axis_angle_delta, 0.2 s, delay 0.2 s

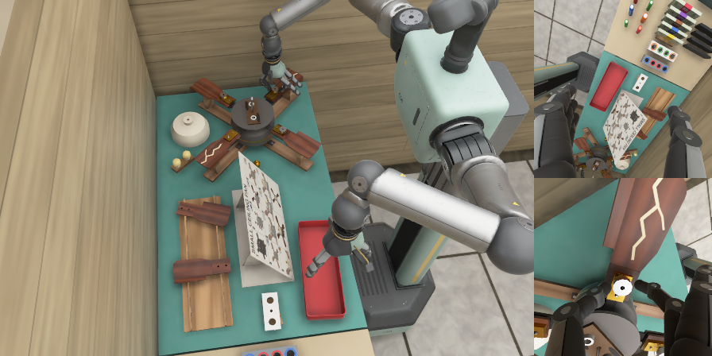R 426 -543 150, -7 2 -100, -93 37 7, 33, tips 0 -26 145, 23 100 132, 0 24 146, -23 101 130. L 407 380 499, 0 0 -100, 94 35 0, 126, tips 0 76 145, 23 -74 147, 0 -74 147, -23 -74 147. Base. Camera 632 833 1565, -7 -55 -83, -99 13 0

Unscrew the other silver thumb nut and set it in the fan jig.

right position: 0.0 0.1 -0.1; rotation: 0.00 -0.01 -1.00 50.6; gripper: 3.2; thumb: 0.0 0.0 0.0; index: 0.0 0.4 -0.3; middle: 0.0 -0.1 0.0; ring: 0.0 0.1 -0.1
left position: 0.0 0.0 0.0
base: 0.0 0.0 0.0
